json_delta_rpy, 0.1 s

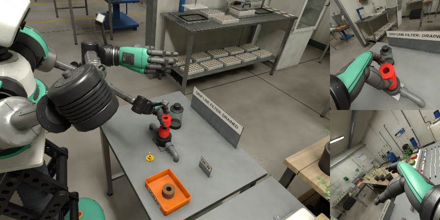R 476 -55 596, 92 36 -14, 38 -91 15, 96, tips 15 -12 123, 21 106 124, 4 106 125, -13 107 122, -28 104 102. L 575 109 168, 43 -10 -90, -48 -87 -14, 47, tips 15 -14 124, 24 -76 125, 6 -75 125, -10 -43 56, -22 -42 51. Base. Camera 241 -728 910, 29 74 -61, 95 -31 8

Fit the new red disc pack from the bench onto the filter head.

{"left": {"position": {"x": 0.4, "y": -0.3, "z": -8.5}, "grip": 0.33}}
